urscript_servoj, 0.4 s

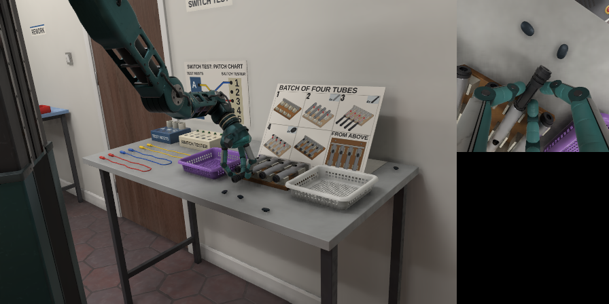R joints -52 31 52 -46 -98 -73, 421 279 41, 8 -11 -99, -56 81 -14, 25, tips 0 -22 152, 18 10 151, -17 10 151. Torso joints 769. Base. Camera 183 -819 458, 17 94 -29, 98 -20 -8
servoj([-0.9079, 0.5378, 0.9033, -0.7953, -1.7027, -1.2691])
rq_move(212)
set_thumb([0.000, -0.022, 0.152])
set_index([0.018, 0.010, 0.151])
set_middle([-0.017, 0.010, 0.151])
set_torso([0.769])
set_base([0.000, 0.000, 0.0000])

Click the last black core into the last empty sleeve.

servoj([-0.8167, 0.4787, 1.0691, -0.6400, -1.6795, -1.3873])
rq_move(239)
set_thumb([0.000, -0.017, 0.150])
set_index([0.015, 0.008, 0.150])
set_middle([-0.014, 0.008, 0.150])
set_base([0.000, 0.000, -0.0002])
